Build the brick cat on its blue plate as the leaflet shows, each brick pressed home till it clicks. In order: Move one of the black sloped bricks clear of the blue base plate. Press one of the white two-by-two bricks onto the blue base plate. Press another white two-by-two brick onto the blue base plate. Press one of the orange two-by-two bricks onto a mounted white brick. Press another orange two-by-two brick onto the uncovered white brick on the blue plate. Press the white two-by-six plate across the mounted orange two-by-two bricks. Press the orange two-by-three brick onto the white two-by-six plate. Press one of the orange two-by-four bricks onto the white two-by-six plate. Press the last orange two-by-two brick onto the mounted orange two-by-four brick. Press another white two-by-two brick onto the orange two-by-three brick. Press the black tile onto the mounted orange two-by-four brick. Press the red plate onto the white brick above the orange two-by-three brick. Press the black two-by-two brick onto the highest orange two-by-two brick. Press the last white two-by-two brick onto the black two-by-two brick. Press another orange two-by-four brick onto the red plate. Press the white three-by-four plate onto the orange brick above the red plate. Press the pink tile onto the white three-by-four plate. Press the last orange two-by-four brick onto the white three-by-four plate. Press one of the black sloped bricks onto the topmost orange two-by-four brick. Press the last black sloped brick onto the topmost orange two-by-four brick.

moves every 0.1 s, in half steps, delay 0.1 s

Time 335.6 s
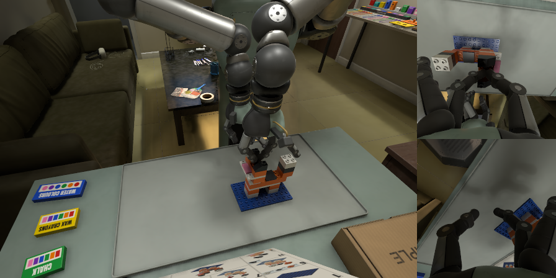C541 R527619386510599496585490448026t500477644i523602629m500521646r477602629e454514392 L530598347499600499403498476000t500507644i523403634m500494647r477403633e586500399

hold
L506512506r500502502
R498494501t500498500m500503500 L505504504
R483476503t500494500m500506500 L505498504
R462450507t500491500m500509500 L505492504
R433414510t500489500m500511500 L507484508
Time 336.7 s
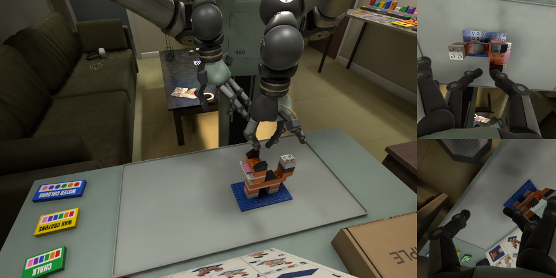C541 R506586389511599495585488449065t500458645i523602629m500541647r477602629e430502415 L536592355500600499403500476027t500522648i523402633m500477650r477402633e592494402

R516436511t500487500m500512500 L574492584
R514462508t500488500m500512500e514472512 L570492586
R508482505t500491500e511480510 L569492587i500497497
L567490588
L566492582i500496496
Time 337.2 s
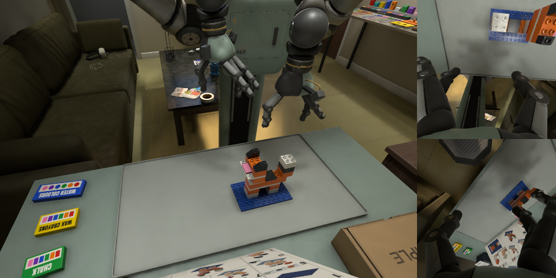C541 R509574391510599496585489449097t500442645i523602629m500557647r477602629e432495422 L556589377499600499403499476098t500558645i523401632m500443647r477398629e617487410

L561494575e564488541
L546496557i500496496
L529496536i500496496
L512498516
hold
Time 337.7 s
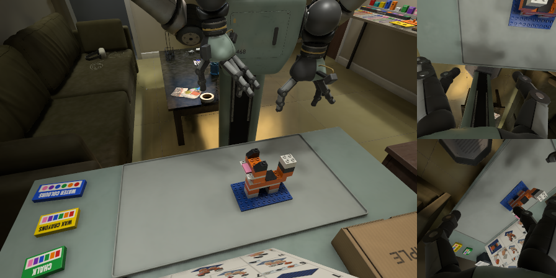C541 R509574391510599496585490449100t500441645i523602629m500558647r477602629e432495422 L568588392499600499403499477100t500559645i523400632m500442647r477398629e633484419

hold
L501498502
hold
hold
hold
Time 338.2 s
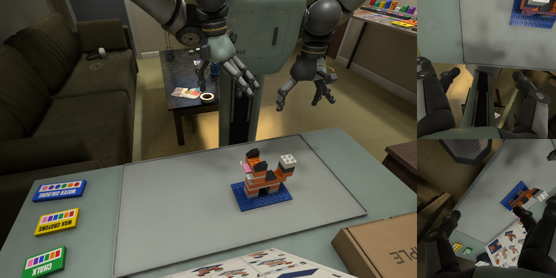C541 R509574390510599496585490449100t500441645i523602629m500558647r477602629e432495422 L569588392500600500403500477100t500560645i523400632m500442647r477398629e634484420

hold
hold
hold
L499500503
hold
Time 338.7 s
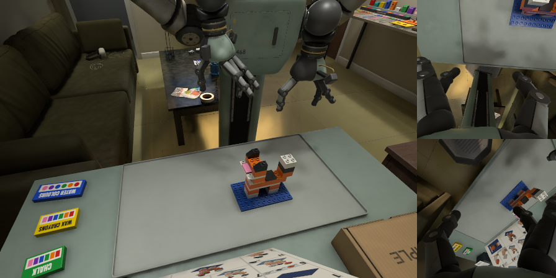C541 R509574390510599496585490449100t500441645i523602629m500558647r477602629e432495422 L569588392500600500403500477100t500560645i523400632m500442647r477398629e634484420

hold
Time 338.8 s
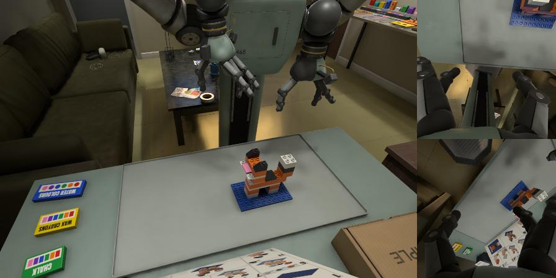C541 R509574390510599496585490449100t500441645i523602629m500558647r477602629e432495422 L568588392500600500403500477100t500560645i523400632m500442647r477398629e633484419

hold
hold
hold
hold
hold
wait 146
done
